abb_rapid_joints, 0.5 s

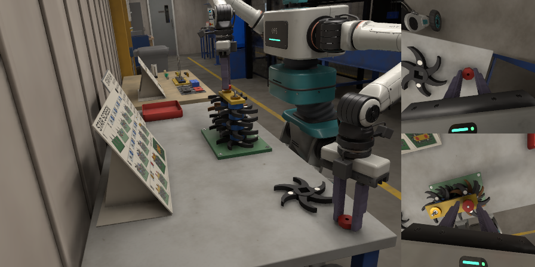R joints 129 14 -111 111 -57 70 106, 340 -16 1018, 0 0 -100, -38 -92 0, 52. L joints 89 106 -109 92 -91 70 6, 250 631 816, 0 0 -100, -34 94 0, 34. Torso joints 360. Base. Camera 657 1160 1272, -16 -92 -35, -98 20 -8
T_ROB_R: MoveAbsJ [128.6,13.9,-110.7,110.9,-56.6,69.9,106.5], vmax, fine, tool0;
T_ROB_R: g_MoveTo 51.8;
T_ROB_L: MoveAbsJ [89.3,106.3,-109.5,92.5,-90.8,69.7,6.3], vmax, fine, tool0;
T_ROB_L: g_MoveTo 34.2;
Set_torso [360.0];
Set_base [0.0,0.0,0.0];

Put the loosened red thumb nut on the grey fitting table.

T_ROB_R: MoveAbsJ [128.0,13.8,-111.4,111.6,-57.7,68.8,107.0], vmax, fine, tool0;
T_ROB_R: g_MoveTo 3.6;
T_ROB_L: MoveAbsJ [89.2,106.3,-109.7,92.5,-90.9,69.4,6.3], vmax, fine, tool0;
T_ROB_L: g_MoveTo 52.3;
Set_base [-0.1,0.0,0.0];
